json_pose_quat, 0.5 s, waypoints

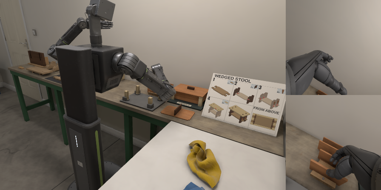R 581 -80 97, 1 32 -95, 100 -2 0, 22, tips 13 22 105, 20 56 105, 5 56 105, -8 34 55, -18 32 50. L 436 252 564, 38 -92 -9, -92 -39 1, 81, tips 13 10 103, 18 -89 104, 3 -89 105, -11 -90 102, -24 -88 86. Base. Camera -702 -812 617, 77 51 -39, 55 -83 0
{"right": {"position": [0.581, -0.080, 0.097], "rotation": [0.112, -0.703, -0.692, -0.118], "gripper": 0.022, "thumb": [0.013, 0.022, 0.105], "index": [0.020, 0.056, 0.105], "middle": [0.005, 0.056, 0.105], "ring": [-0.008, 0.034, 0.055], "little": [-0.018, 0.032, 0.050]}, "left": {"position": [0.436, 0.252, 0.564], "rotation": [0.377, 0.615, -0.406, 0.561], "gripper": 0.081, "thumb": [0.013, 0.010, 0.103], "index": [0.018, -0.089, 0.104], "middle": [0.003, -0.089, 0.105], "ring": [-0.011, -0.090, 0.102], "little": [-0.024, -0.088, 0.086]}, "base": [0.000, 0.000, 0.000]}

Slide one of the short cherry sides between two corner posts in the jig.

{"right": {"position": [0.580, -0.079, 0.063], "rotation": [0.111, -0.702, -0.693, -0.121], "gripper": 0.020, "middle": [0.005, 0.055, 0.105], "little": [-0.018, 0.033, 0.050]}, "left": {"rotation": [0.376, 0.615, -0.406, 0.561]}}
